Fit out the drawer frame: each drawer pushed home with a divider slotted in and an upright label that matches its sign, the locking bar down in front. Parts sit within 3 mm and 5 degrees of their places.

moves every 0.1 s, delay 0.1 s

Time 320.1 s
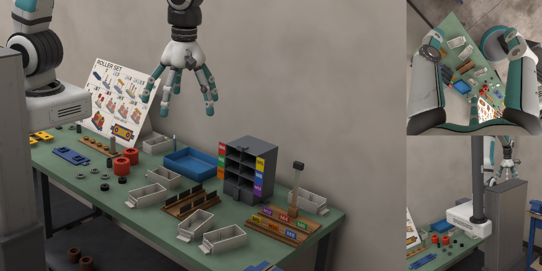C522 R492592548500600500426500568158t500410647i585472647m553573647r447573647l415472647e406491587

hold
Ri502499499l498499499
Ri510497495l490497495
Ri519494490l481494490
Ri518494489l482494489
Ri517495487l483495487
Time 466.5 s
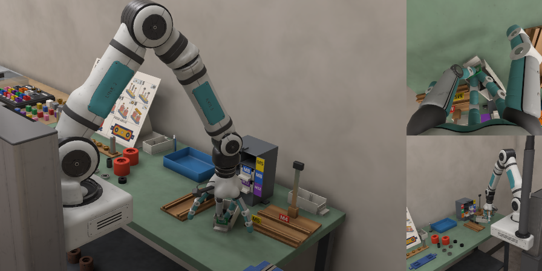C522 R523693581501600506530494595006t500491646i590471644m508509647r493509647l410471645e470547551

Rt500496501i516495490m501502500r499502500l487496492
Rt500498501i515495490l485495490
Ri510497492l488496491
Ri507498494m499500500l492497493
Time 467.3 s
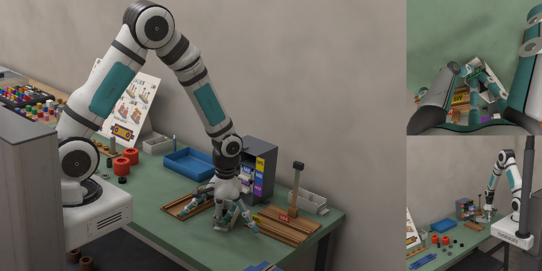C522 R523695581500600504530496595013t500486646i612464630m509512647r491512647l391465632e471548552

R499508501497499500500l497499497
Rm503501501
hold
R498503498m505502501r496502501l496499496
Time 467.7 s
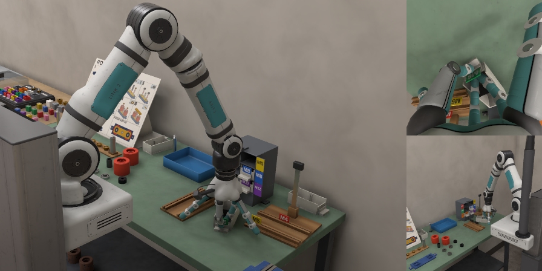C522 R523697582501600501529499596010t500486646i613463629m505511646r494511646l391464632e473550554

Rm506502501r495502501
Rm507502502r494502502
Rt500502500m504499501r497499501l497499497
Rt500504500m502497501r499497501
Rt500501500m501496501r500497501
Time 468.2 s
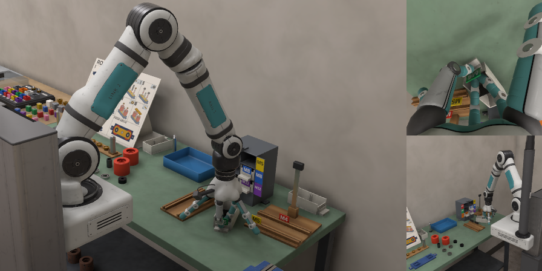C522 R523697582501600501529499596009t500486647i613463629m505511646r494511646l390464632e472550554

Rt500499499m500496500r501496500
Rt500499500m498494500r503495500
Rm497493501r504494501
Rt500501500m496493501r505493501
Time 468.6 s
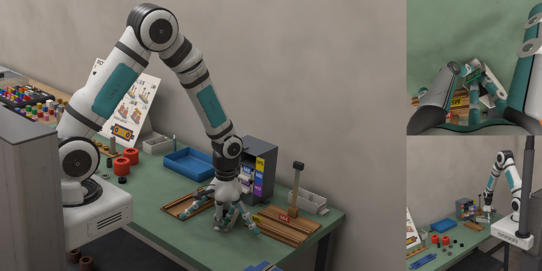C522 R523697582501600501529499596008t500485647i613463629m506508648r494508648l390464632e473550554

Rt500512493i497501503m492491491r508491491l499499499
Rt500521486i494502505m487483482r513483482l501500501
Rt500526481i494502505m484480477r516481477l504502504
R500497500t500524484i494502505m485480481r515481481l506502505
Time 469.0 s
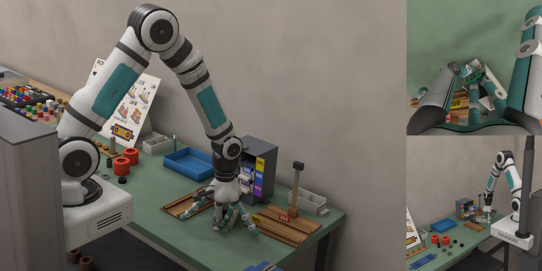C522 R523698582500600500529500596004t500488645i607465634m505507648r495507647l392465633e473550555

R499492500i494502505r514479482l507502505
R498486503500502500500i494502505l505502504
R493479510501508499500i494502504l505502504
R488475520503515498500t500523484i495502503l505502503
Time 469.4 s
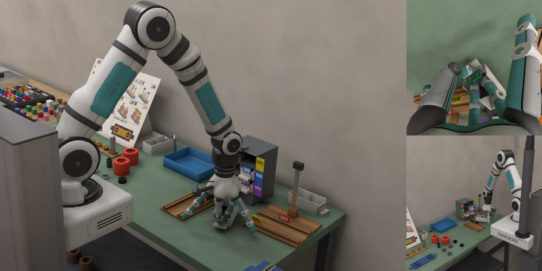C522 R522694583501600500532500595004t500488645i602467638m505507648r495507647l398467638e471549554

R482473529504522497500i497501502l502500501
R480473534505525497500i495502503l501500500
R481474533505524497500l503501502
R484478527505521498500
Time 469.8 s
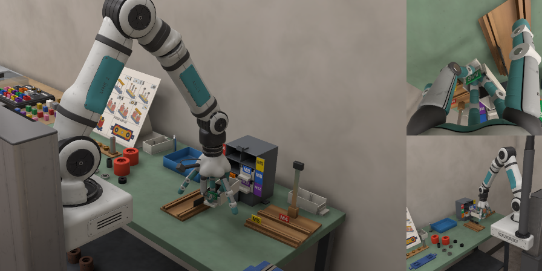C522 R513681598507600506564491576004t500488645i595469643m505507648r495507647l402468641e457541553

R489486518503514499500i497501501m486479482l504501502
R494492509502508499500
R498496503i497501501
R499498501501501500500i497501501r513479483l503501501
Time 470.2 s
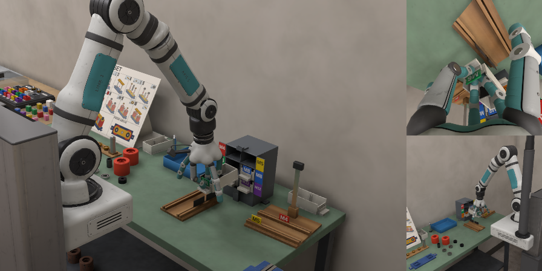C522 R510677604510599508574488566004t500488645i592470644m505507648r495507647l406469643e453540552

R499498500
Rt500524483l503501502
hold
hold
hold
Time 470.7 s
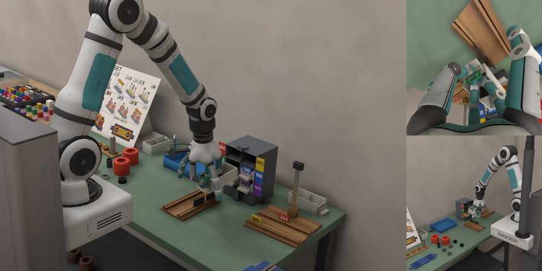C522 R510676604510599508574488566004t500488645i589471645m505507648r495507647l410470645e452540552

R499500503500501500500l499500499
R498500508
R497500513500501500500
R497500516501502500500l502501500
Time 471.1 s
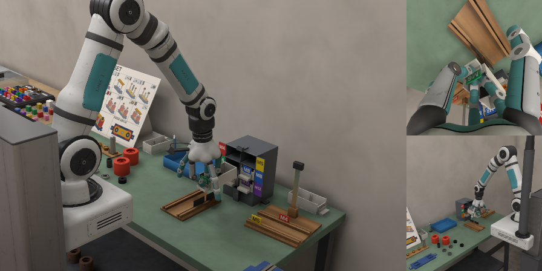C522 R509677607510599508575488565004t500488645i589471645m505507648r495507647l409470645e452540553

R499500513
R503499508
R506499506
R505500505
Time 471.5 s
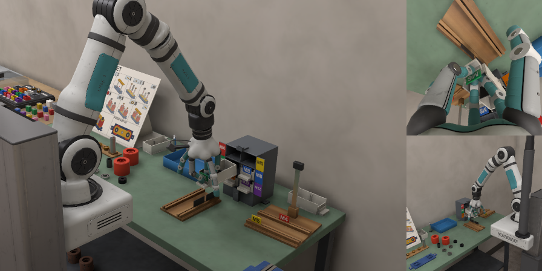C522 R509677612510599508576487563004t500488645i589471645m505507648r495507647l412471645e453541556

R501501504
R499501503
R503499503498498501500
R508496503497496503500t500525482m487479482r512480484
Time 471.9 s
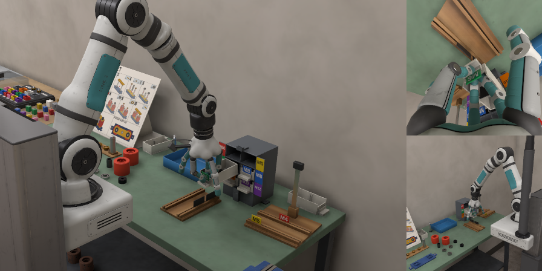C522 R511677615509599507576488564004t500488645i589471645m505507648r495507648l412471645e455543559

R507497502498497503500
hold
hold
hold
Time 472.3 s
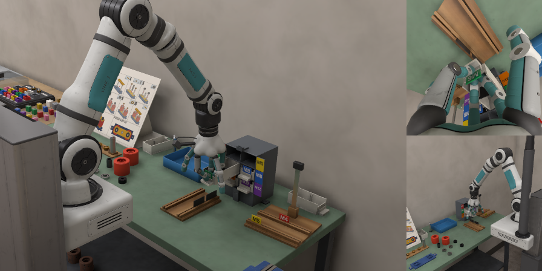C522 R513677615507600506574491566004t500488645i589471645m505507648r495507648l412471645e457544559

R504497500498497502500
R510495502496495504500
R515494505496495504500
R515494507497496503500t500525481m488479484r512481485
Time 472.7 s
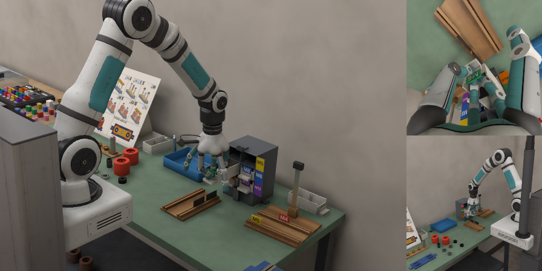C522 R515675616503600503572496570004t500488645i589471645m505507648r495507648l412471645e458545561

R511496505
R506498503
R503498502
R503498502
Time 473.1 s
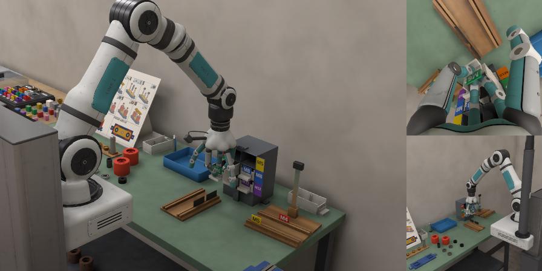C522 R519674619501600501570499572004t500488645i589471645m505507648r495508648l412471645e462547563

hold
hold
hold
Rt500519487m491484488r508485489
R500499499t500507496m497494497r503495497
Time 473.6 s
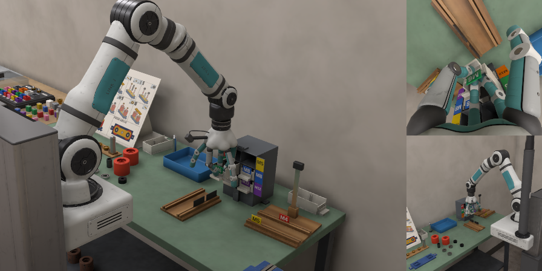C522 R520674620501600501570499572004t500488645i589471645m506508648r495508648l412471645e462548564

Rt500499500m500501500r500501500
hold
Rt500499499m501500499r499500499
Rm501500499r499500499
Rt500498500i504499498m502501499r498501499l496499498
Rm503501499r497501499
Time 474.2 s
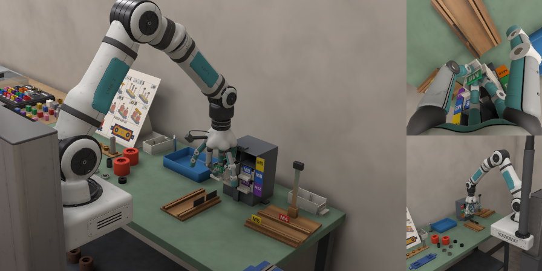C522 R520674620501600501570498572008t500486644i589471645m506510648r495510648l411471645e462548563

Rt500499501m504501499r496501499
R500498499t500501500i502499499m505500499r494500499l498499499
R500495499t500502500m506499499r493499499
R500490499t500503500m507498499r492498499
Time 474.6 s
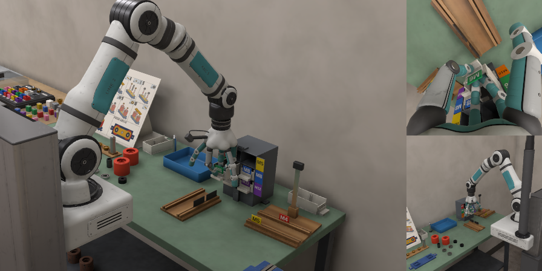C522 R520674620501600501570498572011t500486645i593470643m505512647r495512647l408470643e462548563

R499486498m508498500r492498500
R497483496i503499499m505500501r496500501l497499499
R494484493501500499500t500499501i510497494m500502501r500502501l489496494
R487492486503499497500t500498501i512496492m498502500r502502500l486496491
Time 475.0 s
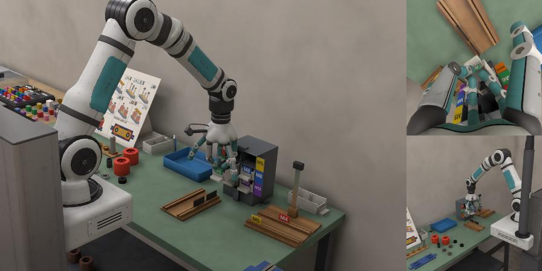C522 R519668619501600501570498572014t500488645i596469642m513510647r487511647l405469642e460546561

R481503480505499495500i512496491m497501500r503501500l487496490
R482513481505499495500i510497492l490497492
R487519486503499497500i507498494
R495522493502500498500m499500499
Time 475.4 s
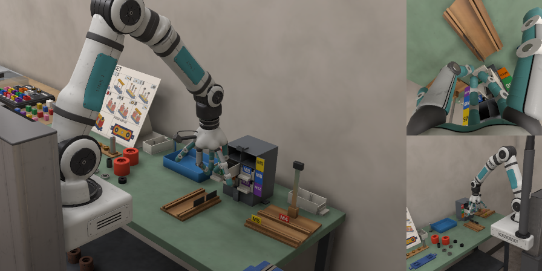C522 R512672611508599508568489572014t500486646i610464631m510512647r490512647l389464631e453541554

R500521499i502499498l498499499
R506513505503500498500r501500500
R512505510505500495500t500499500
R514500512506500494500
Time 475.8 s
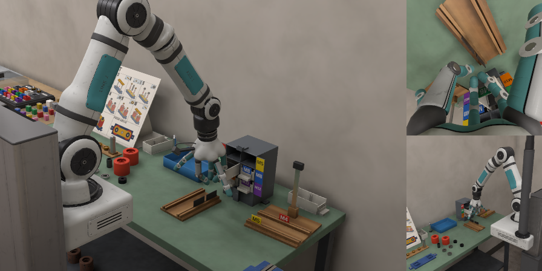C522 R515678614512598513568482571011t500486646i612464629m509510645r491510646l388464630e456543557

R515500515506500494500m499502501l499500498
R515500515506500494500
R515500514506500494500m500502501l497499497
R512499511505500495500
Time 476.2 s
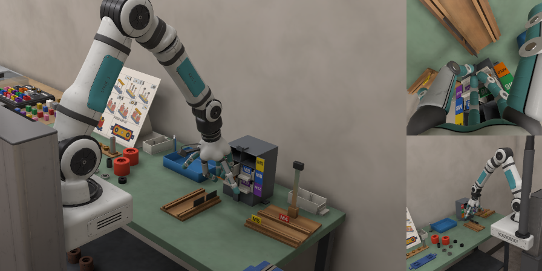C522 R520678620520596520566472570013t500485646i612464629m508511646r492511647l390465632e457544558

R509499507504500496500
R506499505
R505499504
Rm500500501
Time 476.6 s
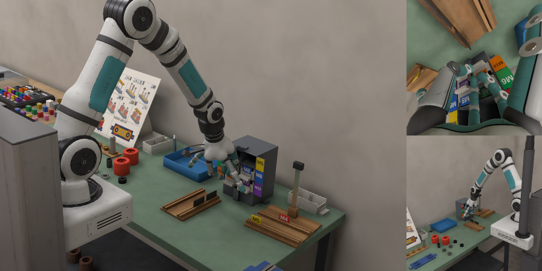C522 R525678624524594525565466568012t500485646i612464629m508511646r491511646l388464630e459545560

Rr500501500
Rm500502501
hold
R499499499t500499501m501504501r499504501
R496497495m502505501
R490495492499500502500t500499500m502505501r499504501
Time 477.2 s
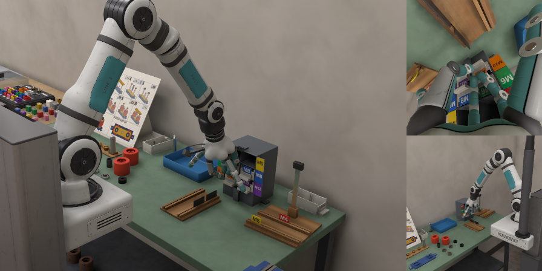C522 R524678624524594525565466568013t500485647i612464629m508511646r491512646l388464630e459545560

R478493496498500507500m501502500r499501500
R468494504497501511500m500499500
R464496518496502513500r500499500
R463498531495502513500
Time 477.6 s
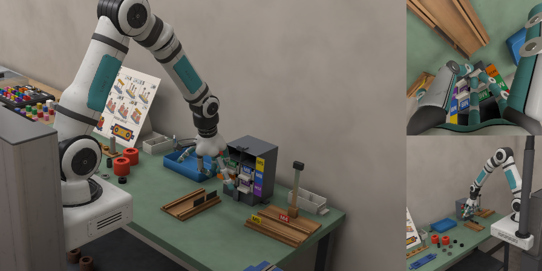C522 R513676624513597521569476568017t500484646i612464629m510514647r490514647l388464630e456543559

R466501540497501511500
R470503544498500507500
R472503545499500505500
R471503545500500504500
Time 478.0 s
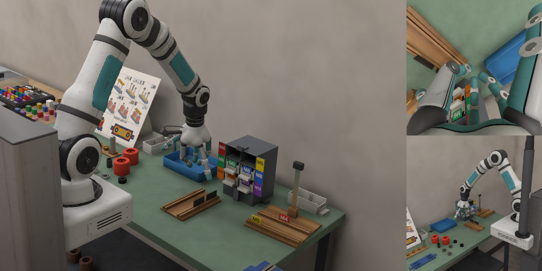C522 R496677645499599515572490568016t500484646i612464629m510513647r491513647l388464630e454548571

R472504545500500504500
R473504546500501504500
R473504546500501504500
R473504545500500503500
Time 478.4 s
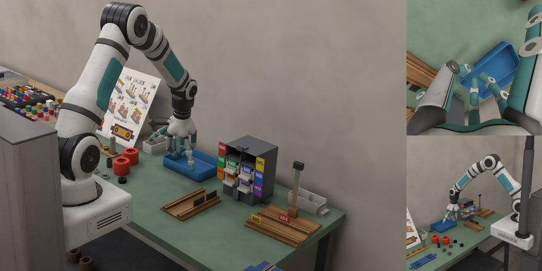C522 R485679663495599514573494568016t500484646i612464629m510513647r491513647l388464630e453553580

R473504545500500502500
R473505546501500502500
R474505546501500502500
R474505545
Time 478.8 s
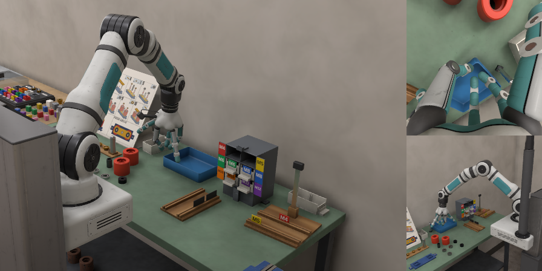C522 R472681683491599513574497568016t500484646i612464629m510513647r491513647l388464630e450563592

R474505545500500501500
R474504545500500502500
R476504543
R479504537501500501500
